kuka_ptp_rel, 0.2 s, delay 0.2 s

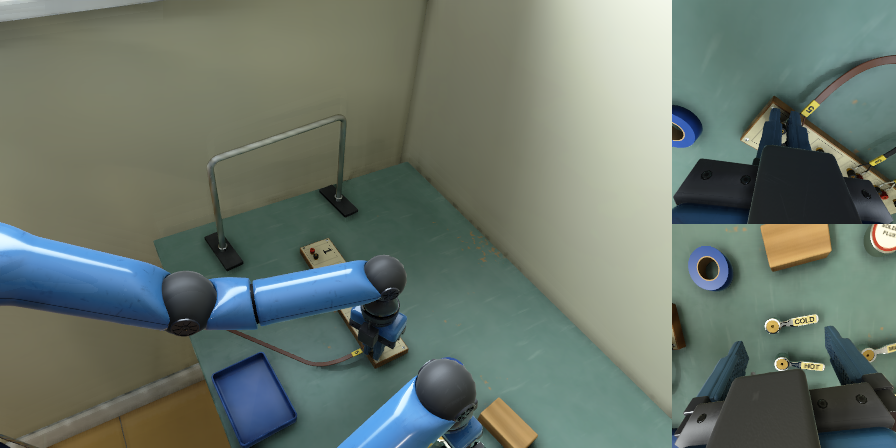R joints 8 23 102 0 -108 -2, 596 -288 94, 29 -4 -96, -10 -100 1, 94. L joints -28 50 46 0 -94 -136, 634 -77 36, 3 -2 -100, -28 96 -2, 11. Torso joints 609. Camera 210 -399 888, 49 52 -70, 76 -64 5

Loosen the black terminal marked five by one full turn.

R: PTP_REL {A1 -0.05, A2 0.01, A3 -0.01, A4 -0.03, A5 0.00, A6 0.03}
L: PTP_REL {A1 -0.02, A2 2.08, A3 -3.89, A4 0.27, A5 1.58, A6 25.21}
L: GRIP(0.0)
